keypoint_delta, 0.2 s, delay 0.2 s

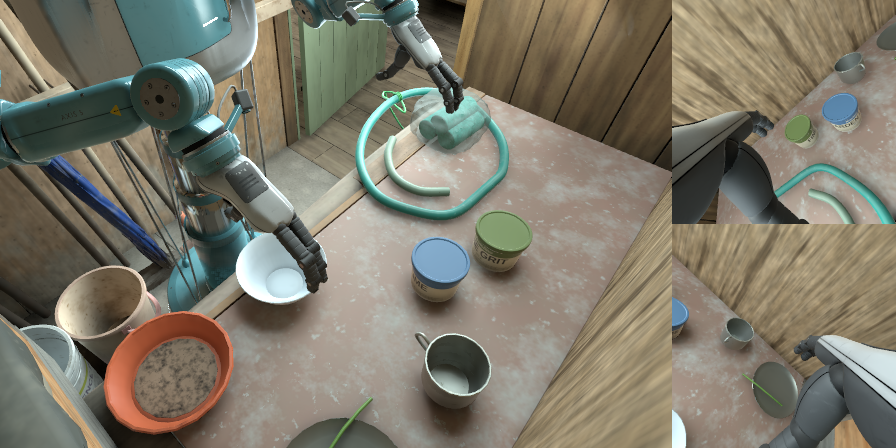R -83 455 353, 0 100 0, 75 0 -66, 96, tips 15 -35 107, 21 128 109, 4 129 110. L 148 475 738, 0 100 -1, -75 1 66, 96, tips 15 35 107, 21 -128 109, 4 -128 110. Camera 1546, 0 75 66, 100 0 0

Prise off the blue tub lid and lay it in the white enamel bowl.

R537489529491499488512501516t501523513i500481509m500489505 L512498497480503439499486467t500494507i500508507m500507506
